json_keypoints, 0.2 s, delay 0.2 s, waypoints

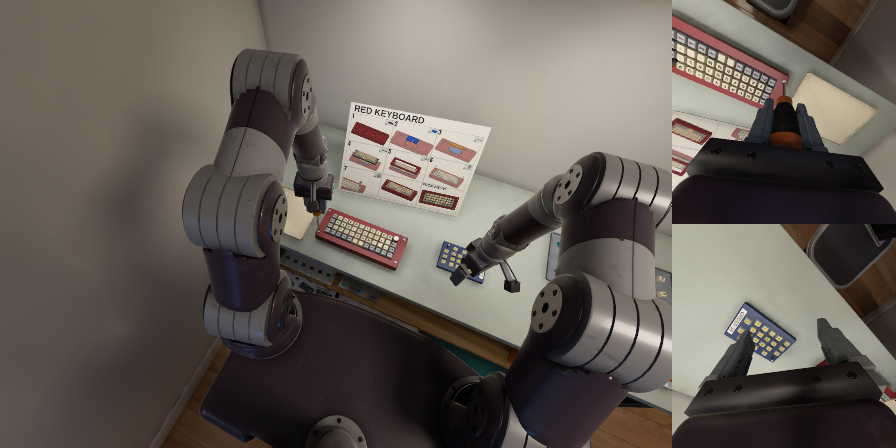R 421 -183 974, -1 0 -100, -78 63 1, 88. L 406 267 1038, -1 0 -100, -27 96 0, 30. Base. Head 24 60. Camera 4 28 1754, 45 20 -87, 41 -91 0
{"right": {"points": [421.6, -182.9, 1094.3, 462.8, -216.7, 973.9, 378.4, -148.6, 974.7]}, "left": {"points": [406.5, 267.7, 1157.5, 399.1, 291.5, 1037.5, 412.7, 243.3, 1037.5]}, "base": [0.0, 0.0, 0.000], "head": [0.420, 1.050]}

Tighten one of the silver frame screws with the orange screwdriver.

{"right": {"points": [421.4, -181.5, 1094.0, 462.9, -216.0, 973.8, 377.9, -148.5, 974.2]}, "left": {"points": [405.7, 267.9, 1158.3, 396.1, 271.4, 1038.3, 414.8, 264.2, 1038.3]}, "base": [0.3, -0.1, 0.001], "head": [0.415, 1.051]}
